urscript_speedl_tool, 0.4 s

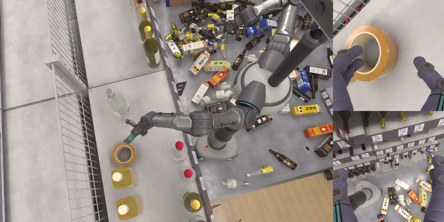R 213 1023 737, -66 75 3, -4 -8 100, 83, tips 0 -50 96, 8 49 97, -8 49 97. L -217 1062 223, -63 74 -23, 27 49 83, 53, tips 0 33 96, 8 -32 97, -8 -32 97. Camera 2560, -4 95 31, 100 4 0

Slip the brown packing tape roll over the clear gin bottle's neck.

speedl(in_tool([0.000, 0.000, 0.000, 0.00, 0.00, 0.00]), a=5) # right
rq_move(0) # right
set_thumb([0.000, 0.000, 0.000]) # right
set_index([0.000, 0.000, 0.000]) # right
set_middle([0.000, 0.000, 0.000]) # right
speedl(in_tool([-0.012, -0.022, 0.014, 0.06, -0.01, -0.05]), a=5) # left
rq_move(90) # left
set_thumb([0.000, 0.000, 0.000]) # left
set_index([0.000, 0.000, 0.000]) # left
set_middle([0.000, 0.000, 0.000]) # left
